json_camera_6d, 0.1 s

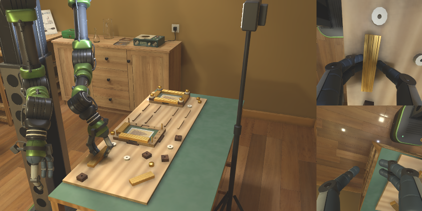R -375 242 988, 1 90 43, 2 -43 90, 42, tips 0 -30 145, 12 29 147, -12 29 147. L -243 199 1278, 1 90 43, 93 14 -33, 26, tips 0 23 145, 12 -20 146, -12 -20 146. Camera 1572, -1 -90 -43
{"right": {"position": [-0.375, 0.242, 0.988], "rotation": [-1.000, 0.007, 0.020, 0.015, -0.428, 0.904], "gripper": 0.042, "thumb": [0.000, -0.030, 0.145], "index": [0.012, 0.029, 0.147], "middle": [-0.012, 0.029, 0.147]}, "left": {"position": [-0.243, 0.199, 1.278], "rotation": [0.360, -0.408, 0.839, 0.933, 0.145, -0.330], "gripper": 0.026, "thumb": [0.000, 0.023, 0.145], "index": [0.012, -0.020, 0.146], "middle": [-0.012, -0.020, 0.146]}}

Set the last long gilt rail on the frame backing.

{"right": {"position": [-0.375, 0.241, 0.988], "rotation": [-1.000, 0.007, 0.020, 0.015, -0.428, 0.904], "gripper": 0.042, "thumb": [0.000, -0.030, 0.145], "index": [0.012, 0.028, 0.147], "middle": [-0.012, 0.028, 0.147]}, "left": {"position": [-0.242, 0.188, 1.274], "rotation": [0.360, -0.408, 0.839, 0.933, 0.147, -0.329], "gripper": 0.011, "thumb": [0.000, 0.013, 0.142], "index": [0.012, -0.012, 0.144], "middle": [-0.012, -0.012, 0.145]}}
